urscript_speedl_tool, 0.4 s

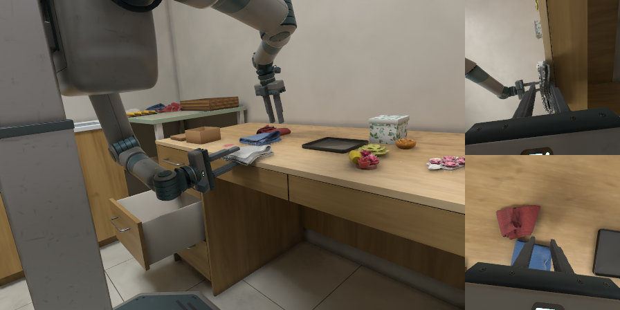R 179 148 1205, 19 97 15, 63 0 -78, 40. L -6 218 902, 77 -12 62, 9 99 7, 36. Base. Camera 962, -2 23 97, 100 9 0

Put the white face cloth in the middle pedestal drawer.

speedl(in_tool([0.000, 0.000, 0.000, 0.00, 0.00, 0.00]), a=5) # right
rq_move(174) # right
speedl(in_tool([-0.002, 0.003, 0.002, -0.03, 0.00, 0.00]), a=5) # left
rq_move(195) # left
set_base([0.000, 0.000, 0.000])
